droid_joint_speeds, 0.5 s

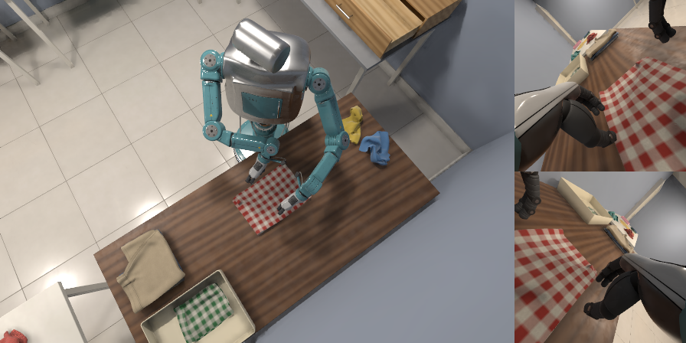R joints 70 -4 -87 87 25 -114 114, 466 36 104, 7 -5 -100, 83 -55 9, 46, tips 15 16 124, 21 78 125, 4 77 125. L joints 45 34 -32 87 56 -65 -16, 582 210 99, 6 -5 -100, -77 64 -8, 46, tips 15 -16 124, 21 -77 126, 5 -77 125. Torso joints 306. Base. Camera 847 115 1487, -29 -5 -96, -19 98 0

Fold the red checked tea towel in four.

[-0.06, -0.22, -0.12, -0.50, 0.12, 0.24, 0.20, 0.52, 0.000, 0.000, 0.000, 0.000, 0.000, 0.000, 0.000, 0.000, 0.000, 0.16, -0.18, -0.10, -0.56, 0.13, 0.06, -0.46, 0.52, 0.000, 0.000, 0.000, 0.000, 0.000, 0.000, 0.000, 0.000, 0.000, 0.000, 0.000, 0.000, 0.000]
